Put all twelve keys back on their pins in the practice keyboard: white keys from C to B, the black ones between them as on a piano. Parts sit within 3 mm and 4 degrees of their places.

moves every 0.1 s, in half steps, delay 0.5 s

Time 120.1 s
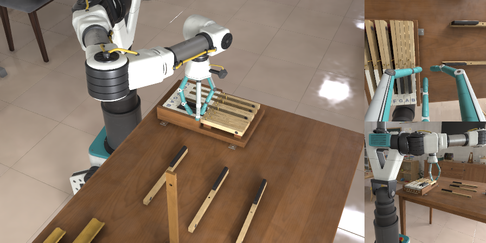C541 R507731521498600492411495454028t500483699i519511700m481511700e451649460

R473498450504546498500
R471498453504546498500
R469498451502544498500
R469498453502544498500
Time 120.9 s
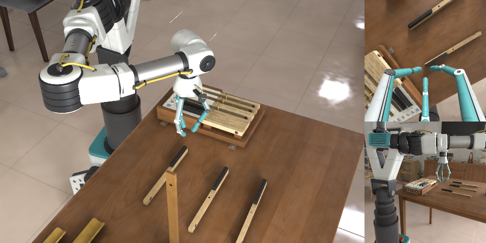C541 R499731503499600497400499507028t500483699i519511700m481511700e425654457

R471538469502534500500
R480546480502522500500
R489546491
R496530498500504500500
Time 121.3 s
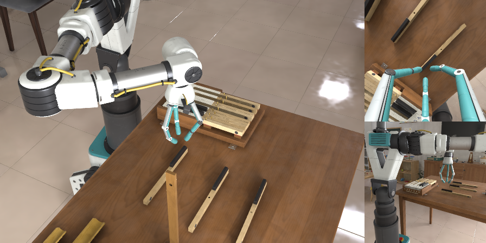C541 R493732494499600499405500533028t500483699i519511700m481511700e413657459

hold
hold
R500498504
hold
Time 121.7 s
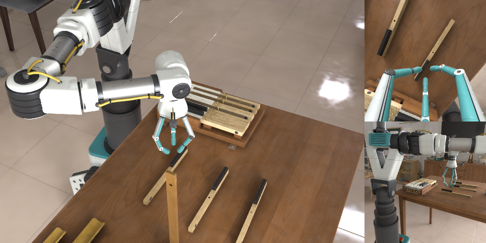C541 R490739490499600501412499547028t500483699i519511700m481511700e407659460

R500500504
R500506504
R501516506498500498500
R500524504
R498528504
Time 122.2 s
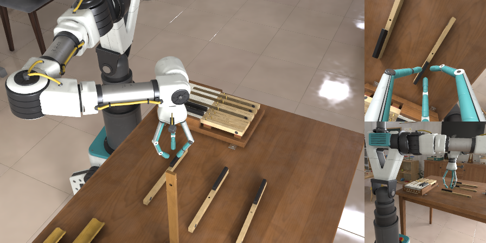C541 R490742490499600501412499548028t500483699i519511700m481511700e407659460

R498526502
R498522502
R500514502
R500510502
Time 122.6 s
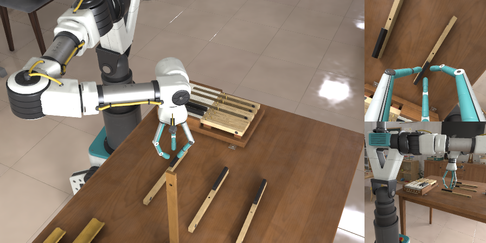C541 R490743490500600500412499548028t500483699i519511700m481511700e407659460

hold
hold
hold
Rt500512500
